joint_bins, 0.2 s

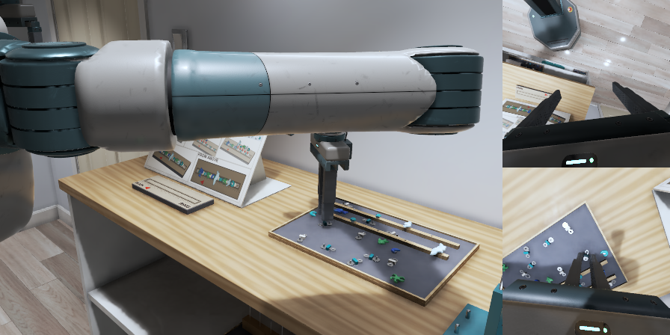R joints 90 67 -100 103 -93 80 -80, 558 -451 40, 0 0 -100, 90 44 0, 19. L joints 115 54 -90 115 -68 102 -117, 503 285 303, 0 0 -100, 0 100 0, 128. Torso joints 701. Base. Camera -302 -592 456, 88 32 -34, 34 -94 -1

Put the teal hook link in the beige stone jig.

128 128 128 128 128 128 128 38 128 128 128 128 128 128 128 255 128 128 128 128
